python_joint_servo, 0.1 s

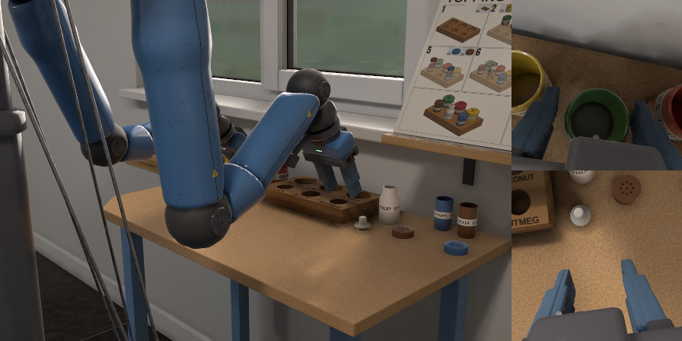R joints -7 0 126 -3 -98 4, 496 -178 120, 47 1 -88, 2 -100 0, 48. L joints 9 17 84 7 -59 -10, 685 292 47, 67 1 -74, 1 -100 0, 72. Torso joints 620. Base. Camera -406 -889 447, 66 70 -25, 73 -69 -1
right.servo_j([-0.116, -0.004, 2.203, -0.047, -1.715, 0.076])
right.gripper.move(0.048)
left.servo_j([0.164, 0.301, 1.461, 0.120, -1.036, -0.179])
left.gripper.move(0.072)
torso.move(0.620)
base.move(0.000, 0.000, 0.000)

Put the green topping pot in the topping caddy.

left.servo_j([0.164, 0.301, 1.461, 0.119, -1.036, -0.179])
left.gripper.move(0.066)
